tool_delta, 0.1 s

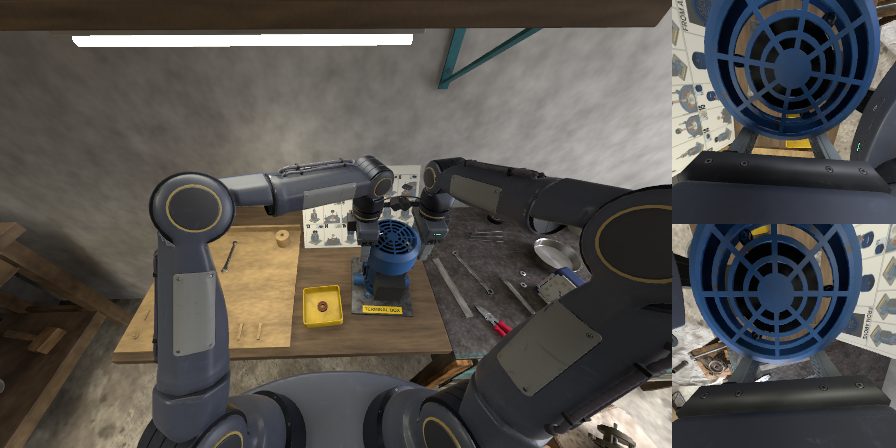R 223 498 395, 0 100 0, -3 0 100, 66. L 71 500 390, -1 100 -1, 3 -1 -100, 67. Base. Camera 1575, 0 73 69, 100 0 0

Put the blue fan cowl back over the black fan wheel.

R504500503500500500499 L503501503500501501499 B500500500
